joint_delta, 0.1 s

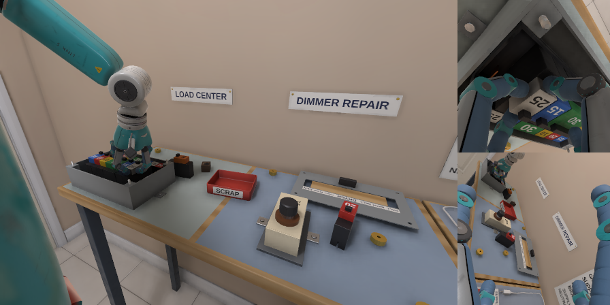R joints 19 54 -3 107 136 -70 25, 402 -236 1167, 3 100 -7, 100 -3 5, 126, tips 0 -73 123, 72 0 123, 0 72 123, -72 0 123. L joints 77 106 -116 119 -110 58 -121, 265 581 922, -5 30 -95, -92 -38 -7, 36, tips 0 21 121, 15 0 120, 0 -29 124, -64 0 119. Torso joints 519. Base. Head 48 22. Camera 138 69 1151, 62 69 -37, 74 -67 0

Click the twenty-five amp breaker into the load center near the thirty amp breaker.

R500500500499500500499500 L501501501501501501499504t500502500i503500500m500497500r497500500
